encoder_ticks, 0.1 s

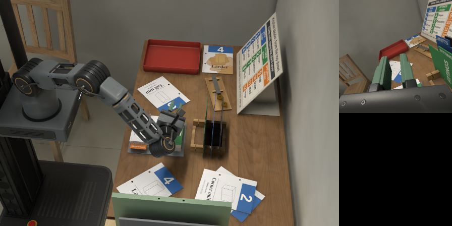R joints 22 61 73 -96 -102 -119, 606 -25 232, 15 99 7, 96 -13 -26, 19. Torso joints 520. Base. Camera 715 -1220 1464, -8 68 -73, 99 11 0
2300,2741,2877,951,883,698,19,520,0,0,2048

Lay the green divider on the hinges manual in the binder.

2300,2738,2881,950,882,695,19,520,51,0,2048
